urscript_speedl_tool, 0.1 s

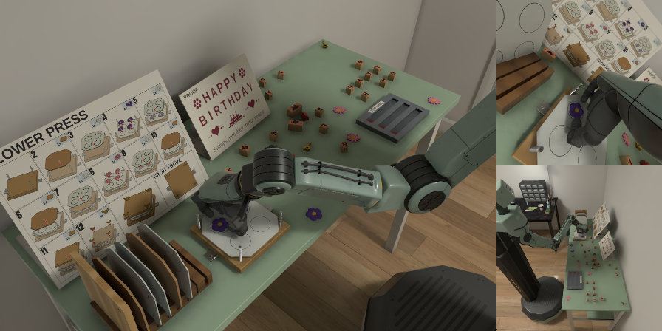R -68 795 649, 1 100 5, -80 -2 60, 27, tips 22 24 129, 22 88 131, 8 53 89, -14 48 79. Base. Camera 823, -1 69 72, 100 1 0

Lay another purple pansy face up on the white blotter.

speedl(in_tool([-0.077, -0.076, -0.093, 0.00, 0.00, 0.00]), a=5)
rq_move(196)
set_thumb([0.000, 0.000, 0.000])
set_index([0.000, 0.000, 0.000])
set_middle([0.000, 0.000, 0.000])
set_ring([0.000, 0.000, 0.000])
set_base([0.000, 0.000, 0.00])
